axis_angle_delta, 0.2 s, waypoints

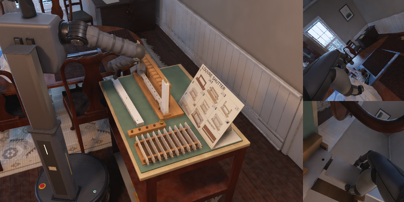R 504 -440 154, 39 -90 -18, 92 40 0, 33, tips 14 14 124, 14 78 125, 7 45 62, -10 43 56, -22 42 50. L 518 285 493, 35 2 -94, -94 -5 -35, 43, tips 15 -7 124, 15 -86 125, 6 -43 74, -10 -40 66, -22 -39 59. Base. Camera -1218 -757 1191, 77 10 -63, 12 -99 -1

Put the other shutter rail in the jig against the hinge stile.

right position: -0.1 0.0 -0.7; gripper: 1.7; thumb: 0.2 3.1 -0.7; index: 0.4 -3.1 -0.8; middle: 0.0 -0.1 0.1; ring: 0.0 -0.1 0.0; little: 0.0 0.0 0.0
left position: 0.0 0.0 0.0; gripper: 4.3; thumb: 0.0 0.0 0.0; index: 0.0 0.0 0.0; middle: 0.0 0.0 0.0; ring: 0.0 0.0 0.0; little: 0.0 0.0 0.0
base: 0.0 0.0 0.0
